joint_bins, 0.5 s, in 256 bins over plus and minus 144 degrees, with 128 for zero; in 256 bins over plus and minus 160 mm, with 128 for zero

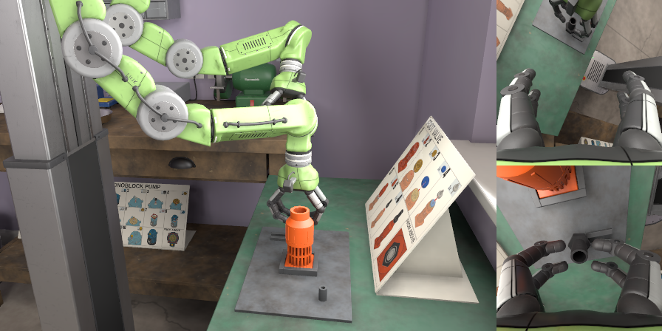R joints -30 8 20 59 146 106 7, 459 24 56, -1 0 -100, -98 17 0, 35, tips 18 -25 130, 18 26 131, -18 25 130, -18 -25 131. L joints 21 -30 76 58 138 158 126, 404 214 235, -8 -46 -88, -89 -37 27, 126, tips 18 74 147, 18 -74 147, -18 -74 147, -18 74 147. Torso joints 830. Base. Camera 536 -963 564, -18 92 -34, 98 18 -3

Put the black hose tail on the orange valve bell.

128 131 123 124 132 120 132 71 128 128 128 128 128 128 128 128 128 128 128 128 128 128 128 128 128 128 128 255 128 128 128 128 128 128 128 128 128 128 128 128 128 128 128 128
